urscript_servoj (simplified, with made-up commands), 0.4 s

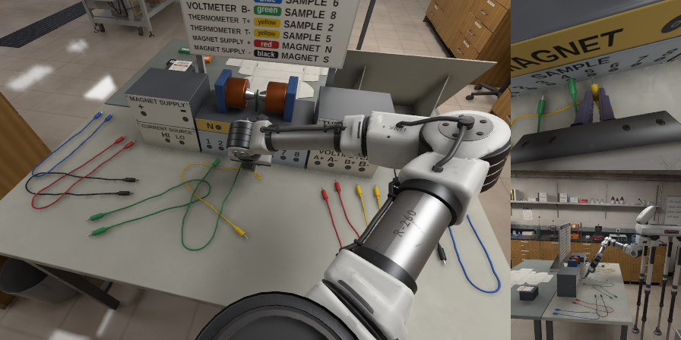R joints 39 103 -106 120 60 -67 91, 753 124 45, 52 -1 -86, -1 -100 1, 11. Torso joints 606. Base. Head 12 49. Camera 247 16 595, 65 14 -75, 21 -98 0
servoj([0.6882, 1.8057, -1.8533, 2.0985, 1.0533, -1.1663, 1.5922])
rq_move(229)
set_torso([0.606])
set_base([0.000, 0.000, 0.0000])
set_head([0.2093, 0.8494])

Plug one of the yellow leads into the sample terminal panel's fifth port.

servoj([0.6702, 1.8077, -1.8617, 2.0416, 1.0705, -1.1399, 1.5579])
rq_move(254)
set_base([0.000, 0.000, -0.0001])
set_head([0.2113, 0.8467])
